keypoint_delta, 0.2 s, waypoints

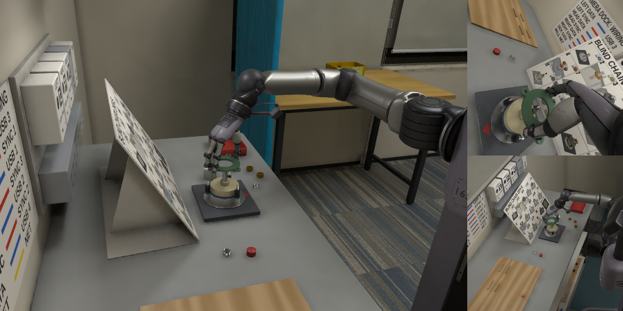R -5 429 853, 0 100 0, -69 0 -72, 71, tips 13 0 104, 20 83 106, 5 83 105, -8 36 47. Base. Camera 546, 2 43 90, 100 -4 0

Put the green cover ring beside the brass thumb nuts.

R501498504491500489510500511t500516500i499494501m500490500 B500500500
